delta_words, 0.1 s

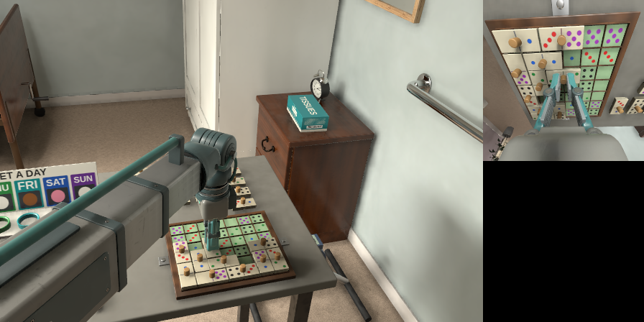R -35 644 685, 0 100 0, -26 0 97, 11. Base. Camera 1485, 2 54 84, 100 -4 0

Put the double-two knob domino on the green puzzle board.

R down 2 tipaway 0 open 15 B500500500
